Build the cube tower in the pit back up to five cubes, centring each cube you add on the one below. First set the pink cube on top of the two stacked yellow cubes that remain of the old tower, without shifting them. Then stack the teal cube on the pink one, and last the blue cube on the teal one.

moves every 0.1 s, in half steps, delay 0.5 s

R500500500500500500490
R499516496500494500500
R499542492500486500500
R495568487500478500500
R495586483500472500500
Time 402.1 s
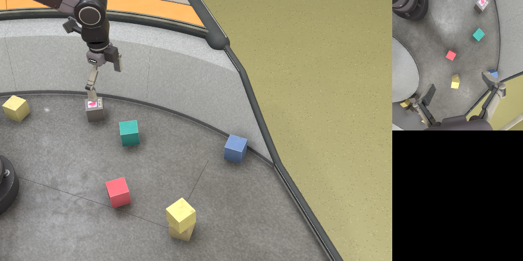C548 R449688456501600500543500590092

R494596481500468500500
R494600481500466500500
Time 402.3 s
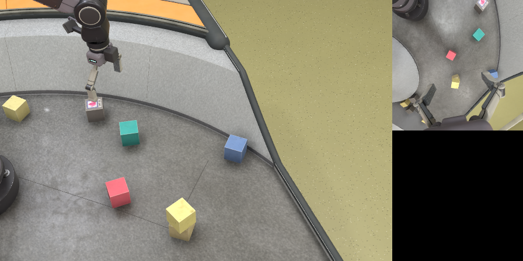C548 R449688456501600500542500591089

R494598481500466500500
R494598481500466500500
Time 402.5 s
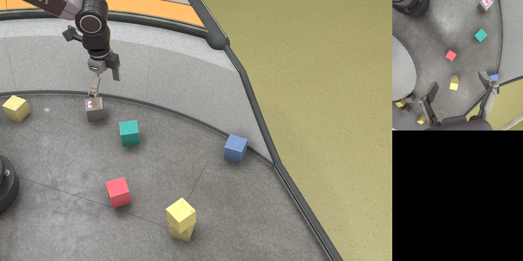C548 R449693455501600500536500593082

R495598483500466500500
R495598483500468500500
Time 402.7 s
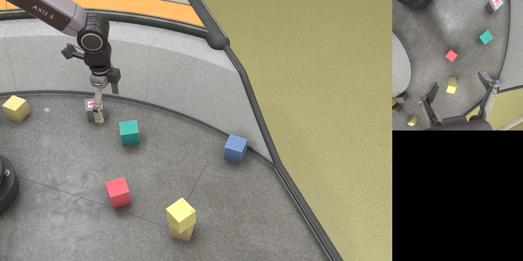C548 R448703453501600500526500597082

R495598483500468500500
R495598483500466500500
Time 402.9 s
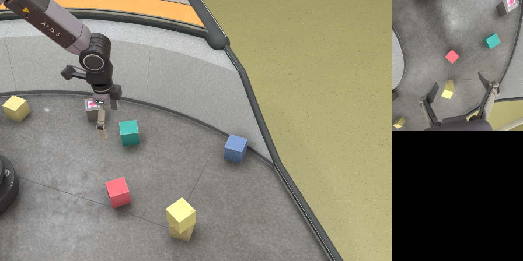C548 R448714451501600500514500599082

R495590487500470500500
R496574491500476500500
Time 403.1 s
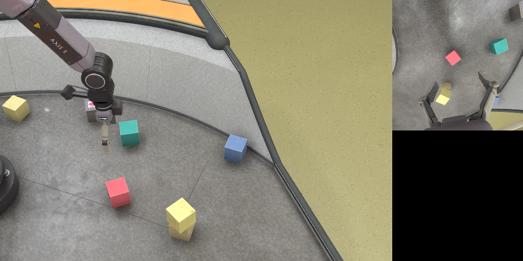C548 R447724449500600500501500600082

R499550494500482500500
R500528498500490500500
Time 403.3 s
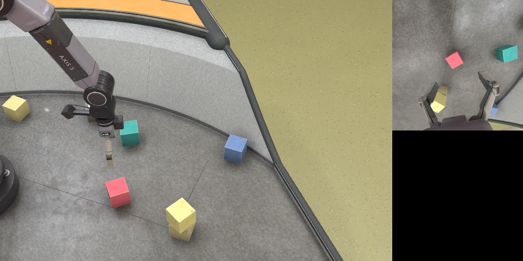C548 R447735447500600500489500599082

R500510500
hold
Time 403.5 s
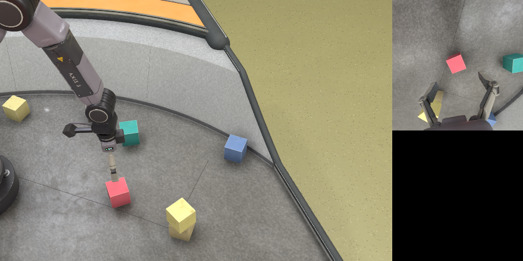C548 R446745446500600500477500597082

R500500500
hold
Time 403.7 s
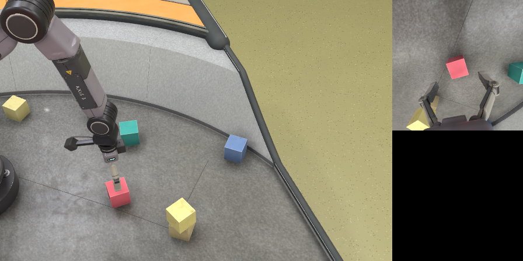C548 R446752445500600500469500595082

hold
R500514500
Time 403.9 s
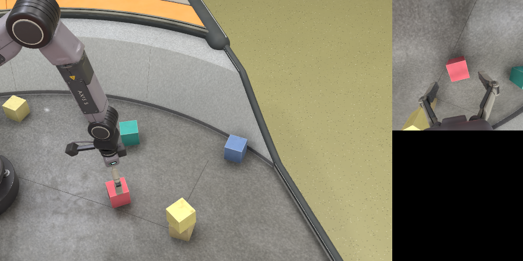C548 R446755445500600500466500594082

R500538500498500498500
R500554502
R500558502500500500460
R500548500500498500460
R500534500500500500460
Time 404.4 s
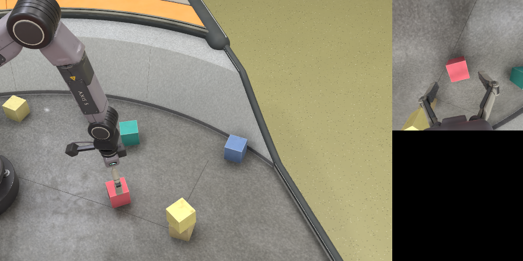C548 R446755445500600500466500594082

R500518500500500500460
R500506500500500500460
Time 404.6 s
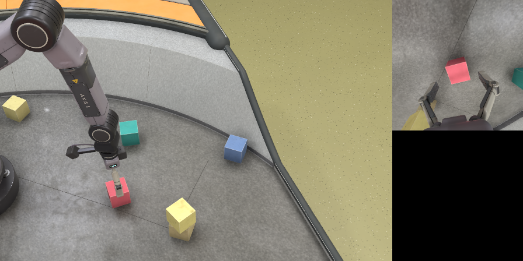C548 R446758445500600500466500594082

R500500500500500500460
R500500500500500500460
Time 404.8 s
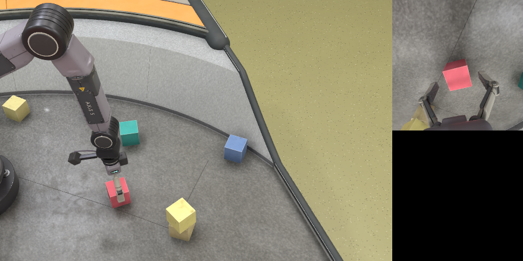C548 R446765445500600500466501594082

R500500500500500500490
R500500500500500500490
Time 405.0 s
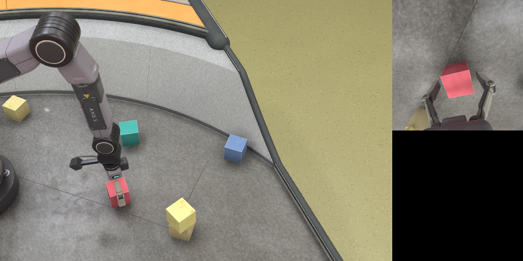C548 R446769445500600499466501594072

R500500500500500500490
hold
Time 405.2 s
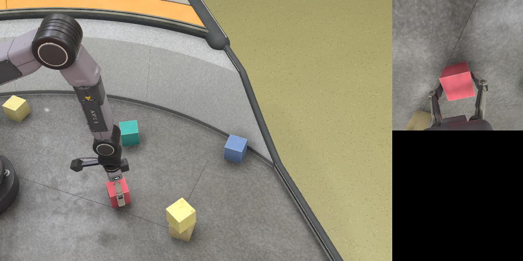C548 R446769445500600499466501594054

hold
R506470497500498500500
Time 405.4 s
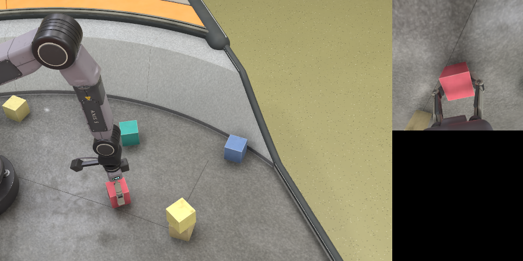C548 R446769445500600499466501594049

R515440491500494500500
R534422477500488500500
